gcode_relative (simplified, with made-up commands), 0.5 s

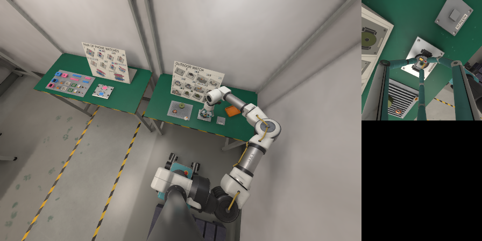R 610 -31 788, 0 0 -100, -99 -11 0, 32, tips 0 -22 198, 20 11 199, -20 11 199. Camera 129 15 1763, 33 13 -93, 35 -94 0

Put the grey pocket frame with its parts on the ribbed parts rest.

G91 G1 X0.1 Y0.1 Z9.6 A0.0 B0.0 C0.0 S17.6
